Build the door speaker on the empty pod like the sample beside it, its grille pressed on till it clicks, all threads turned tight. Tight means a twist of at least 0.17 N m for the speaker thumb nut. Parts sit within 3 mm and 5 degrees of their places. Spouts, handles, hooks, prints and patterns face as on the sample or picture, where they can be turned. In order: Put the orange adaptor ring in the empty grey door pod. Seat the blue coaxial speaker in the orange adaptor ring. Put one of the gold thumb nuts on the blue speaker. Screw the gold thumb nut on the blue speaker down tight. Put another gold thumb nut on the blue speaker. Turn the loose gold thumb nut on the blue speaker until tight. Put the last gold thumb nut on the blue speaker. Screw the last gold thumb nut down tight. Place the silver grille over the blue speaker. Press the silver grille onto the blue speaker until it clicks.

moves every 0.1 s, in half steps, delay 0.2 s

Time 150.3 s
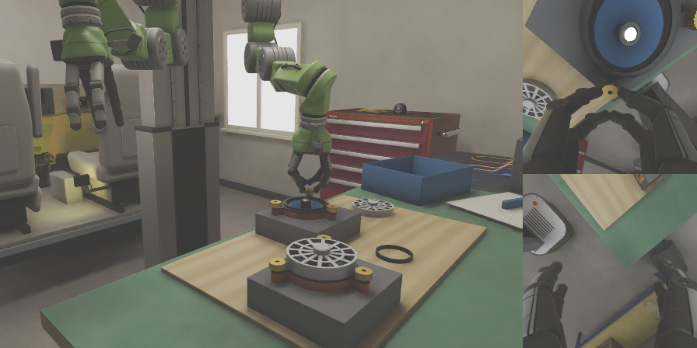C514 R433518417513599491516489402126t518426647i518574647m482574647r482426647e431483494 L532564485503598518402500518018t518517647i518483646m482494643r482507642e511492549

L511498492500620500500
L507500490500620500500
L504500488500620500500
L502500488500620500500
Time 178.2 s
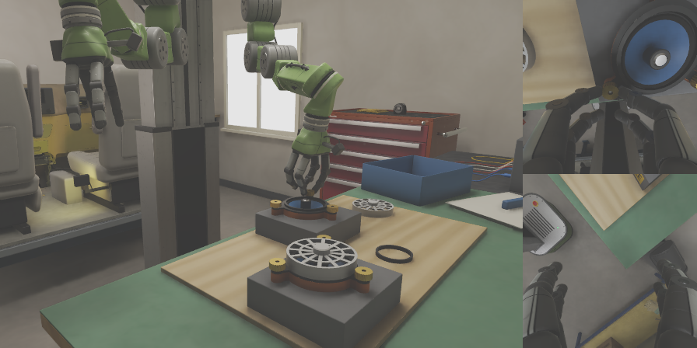C514 R433518417513599491516489402126t518426647i518574647m482574647r482426647e431483495 L529565484490598514418500443019t518517646i518483647m482489644r482511644e513487548

L513498505500614500500e488522501
Re500504496 L514498503500620500500e487530507
L513498500500620500500
L513498498500620500500
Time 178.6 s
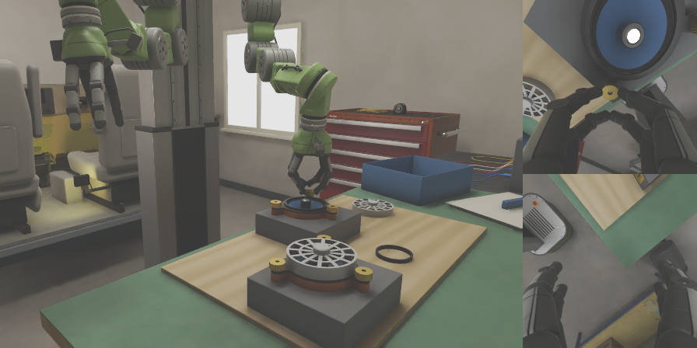C514 R433518417513599491517489402126t518426647i518574647m482574647r482426647e431483494 L532564485502598517401500514018t518517647i518483647m482494642r482506642e511492548

L512498495500620500500
L509498491500620500500
L507500490499620502500
L504500488499620502500
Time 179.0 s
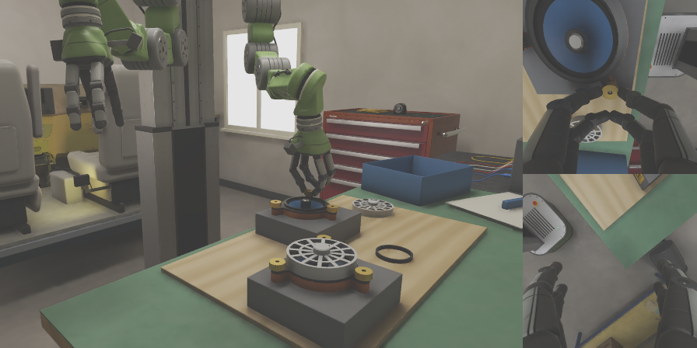C514 R433518417513599491516489402126t518426647i518574647m482574647r482426647e431483494 L535565483514598510445499583018t518517647i518483647m482494642r482506642e509497552

L501498489500620500500
L498498487498620499500
L495500488500620500500
L491498491500620500500
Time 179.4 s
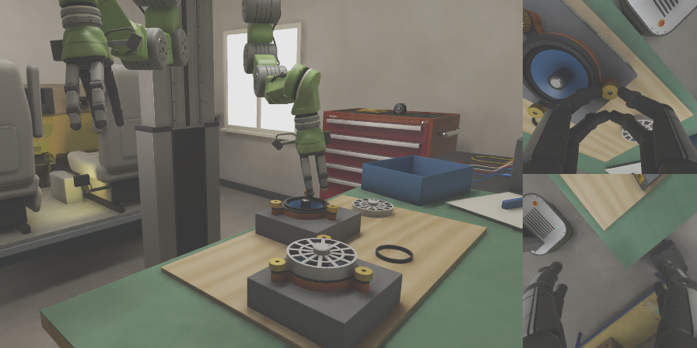C514 R433518417513599491516489402126t518426647i518574647m482574647r482426647e431483494 L535565480516599494536500593018t518517647i518483647m482494642r482506642e508503558

L490498493500620500500
L488500493500620500500
L486500497500620500500
L486498501500620500500
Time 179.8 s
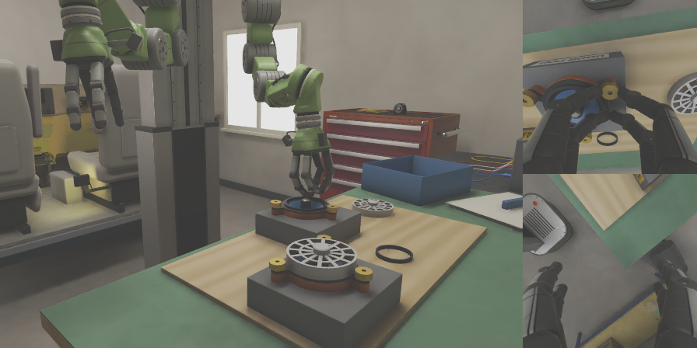C514 R433518417513599491516489402126t518426647i518574647m482574647r482426647e431483494 L533565477508599485590499545018t518517647i518483647m482494642r482506642e508506561

L485498503500620500500
L486500506500620500500
L486498509500620500500
L489498512500620500500
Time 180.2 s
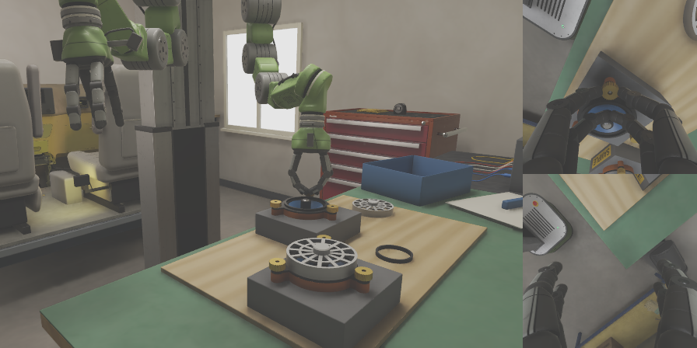C514 R433518417513599491516489402126t518426647i518574647m482574647r482426647e431483494 L530565477494599484593500462018t518517647i518483647m482494642r482506642e510507561

Re501498498 L490500515500620500500e512502477
L492498514500612500500
L496498512500574500500
hold
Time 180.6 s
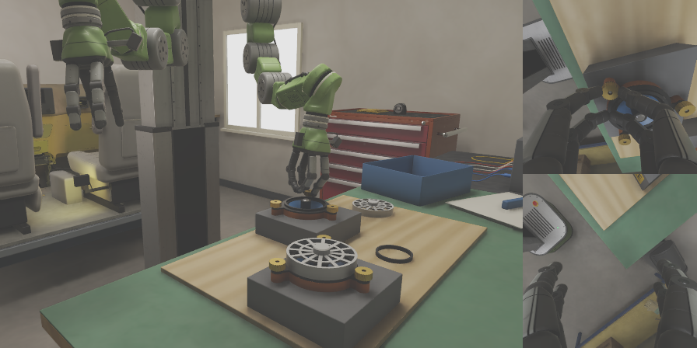C514 R433518417513599491516489402126t518426647i518574647m482574647r482426647e431483494 L527565480484599494534500406018t518517647i518483647m482494642r482506642e512507557

hold
hold
L500498504500506500500t500494498i500509497m500502499r500498499
L500498504500508500500t500499500i500500501m500501500r500499500
L501498503500498500500t500501500i500499500m500499500r500501500
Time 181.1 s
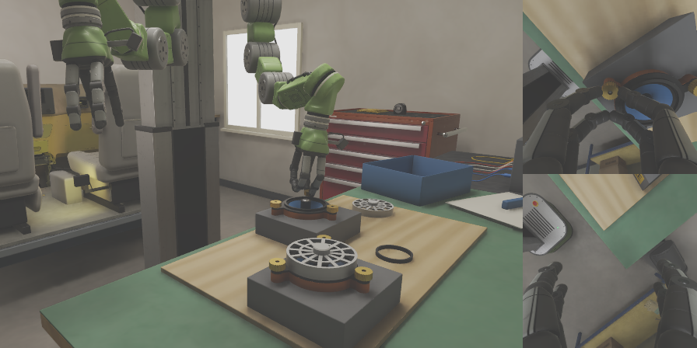C514 R433518417513599491516489402126t518426647i518574647m482574647r482426647e431483494 L527565480484599496521500402018t518517647i518483647m482494642r482507642e513506556

L500498500502478501500t500501500i500498500m500498500r500502500
L502496496501440503500t500502499i500498499m500497500r500503500
L504494493500406500500t500502499i500497499m500497500r500503500
L508494493498388499500t500504499i500497499m500496500r500504500
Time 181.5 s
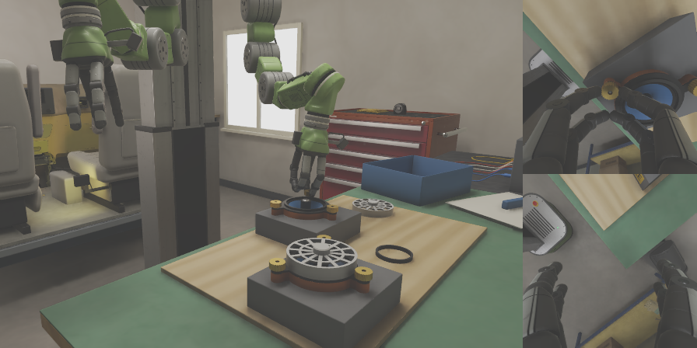C514 R433518417513599491516489402126t518426647i518574647m482574647r482426647e431483494 L527565480483598496529501404022t518519647i518481647m482492643r482508643e512506556

L511496492498384499500t500503500i500498500
L512496495500382500500t500501500m500493502r500507502
L513496498500382500500m500492503r500508503
L514498499500382500500m500492503r500508503
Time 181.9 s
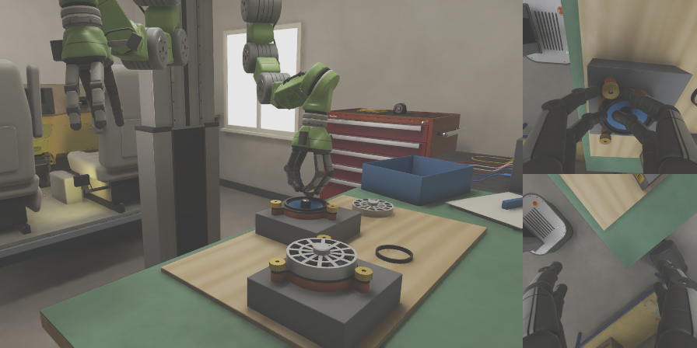C514 R433518417513599491516489402126t518426647i518574647m482574647r482426647e431483494 L529564477492598485588500453029t518523646i518478646m482488643r482512643e510507561

L514500503500384500500m500494502r500506502
L514498508498382499500
L511498508498390499500m500497501e494496494
L508498506500428500500e498498492
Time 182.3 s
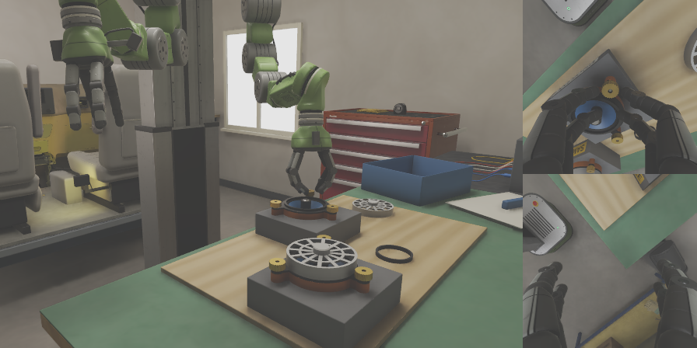C514 R433518417513599492516489402126t518426647i518574647m482574647r482426647e431483494 L533564477506599484594500534028t518522646i518478647m482480646r482520646e508505562

L503500504500472500500r500501501
hold
hold
L500502504t500498500i500503500m500502500r500497500
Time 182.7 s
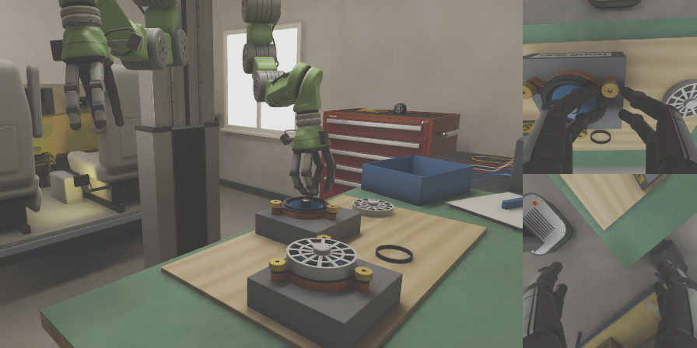C514 R433518417513599491517489402126t518426647i518574647m482574647r482426647e431483494 L534564478512598488572500570028t518522646i518478647m482478646r482522646e508505561

L500506504500502500500t500496500i500505500m500505500r500494500
Li500505500
L499500502500502500500t500496500i500505500m500505500r500495500
Lt500496500i500501500m500505500r500494500
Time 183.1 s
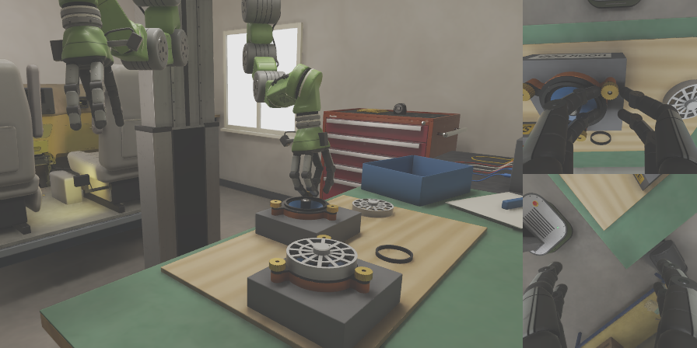C514 R433518417513599491516489402126t518426647i518574647m482574647r482426647e431483494 L534565478512598487572500569022t518519646i518481647m482481646r482518647e508505561

Lt500501500m500505500
Lm500505500r500494500
Lm500505500r500494500
Lm500505500r500494500
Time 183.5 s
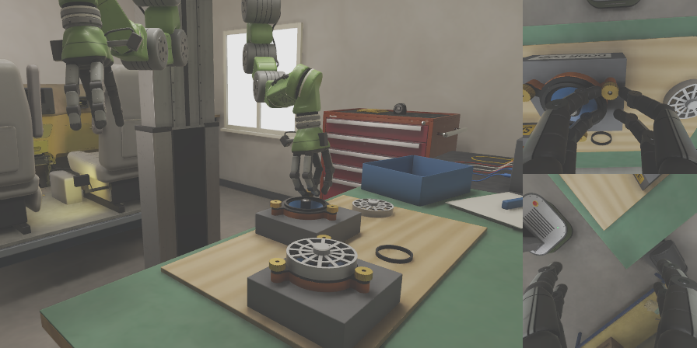C514 R433518417513599491516489402126t518426647i518574647m482574647r482426647e431483494 L534565478512598488573500569022t518519647i518481647m482487647r482512647e508505561

Lm500505500r500494500
Lm500505500
L501500503500502500500m500505500
L499500502500510500500t500484494i500524490m500521488r500478487
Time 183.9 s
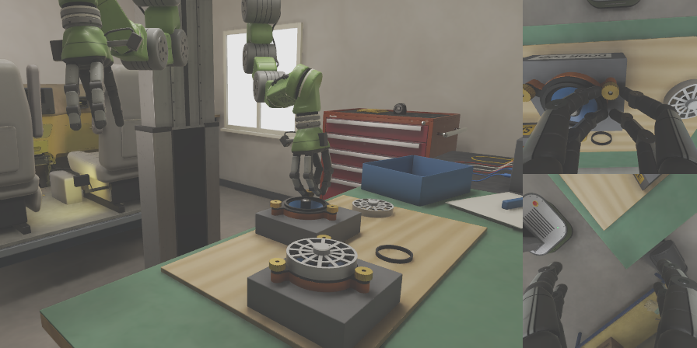C514 R433518417513599491516489402126t518426647i518574647m482574647r482426647e431483494 L534565478512598488573500569022t518520646i518481647m482492647r482506647e508505561

L497500501500524500500t500469484i500544473m500540469r500459467
L494498499500556500500t500460473i500554454m500549450r500450447
L491498500500588500500i500552455m500548452r500451449
L488498501500606500500t500460473i500552456r500450450
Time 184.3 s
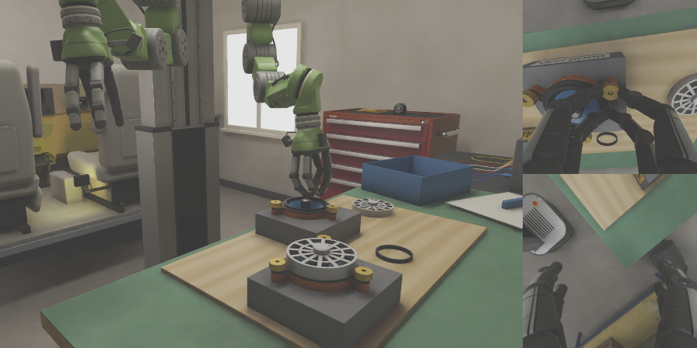C514 R433518417513599491516489402126t518426647i518574647m482574647r482426647e431483494 L533565477509599486585500553016t518517646i518485646m482495645r482504646e508506561

L487496502500610500500t500461474r500451450
L486496504500610500500i500553455
L487496507500602500500
L493496505500566500500
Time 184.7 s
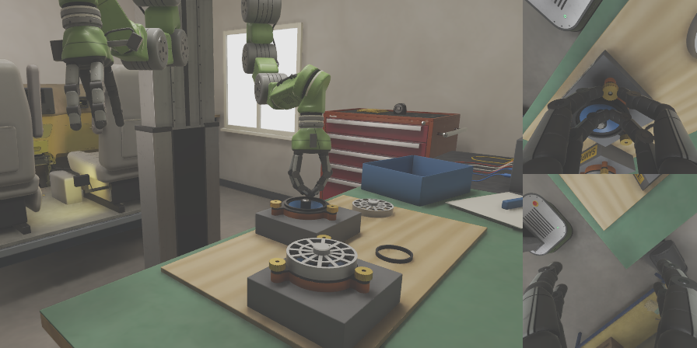C514 R433518417513599491516489402126t518426647i518574647m482574647r482426647e431483494 L530565477497599483598500480016t518516645i518484646m482495645r482504645e510507562

L495496504500528500500
L498496504
hold
L501496503500504500500
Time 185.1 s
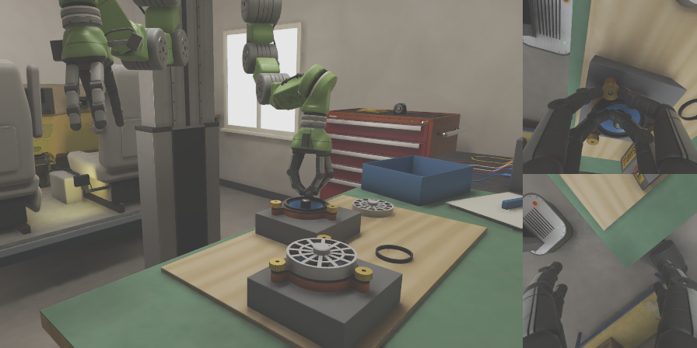C514 R433518417513599491516489402126t518426647i518574647m482574647r482426647e431483494 L529565477492599485588500453016t518516645i518484646m482495645r482504645e510507561

L498496504500520500500
L497496505500536500500
L497496505500530500500
hold
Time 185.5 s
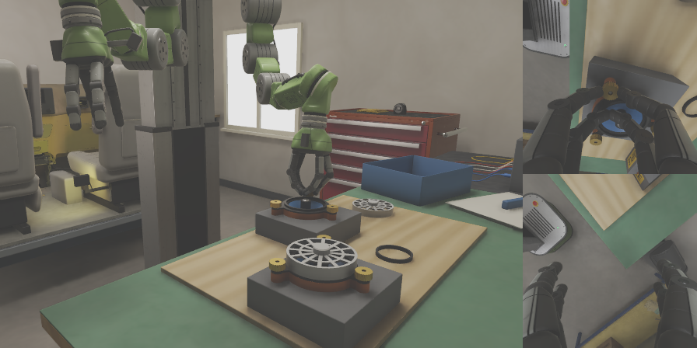C514 R433518417513599491516489402126t518426647i518574647m482574647r482426647e431483494 L529565478490598486582500442016t519516645i518484646m482495645r482504645e511507560

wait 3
L501496503
L501494503
hold
hold
L499494506498524499500
L496494507498542499500
